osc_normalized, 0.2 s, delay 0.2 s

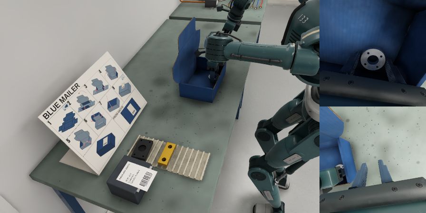R 439 -212 139, 37 -1 -93, -2 -100 0, 28. L 436 -50 19, 0 0 -100, -1 -100 0, 63. Base. Camera 195 972 773, 37 -65 -67, -91 -40 -11

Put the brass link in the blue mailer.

[0.000, 0.000, 0.000, 0.000, 0.000, 0.000, 0.48, 0.032, 0.038, 0.290, 0.000, 0.000, 0.000, -0.15, 0.000, 0.000, 0.000]
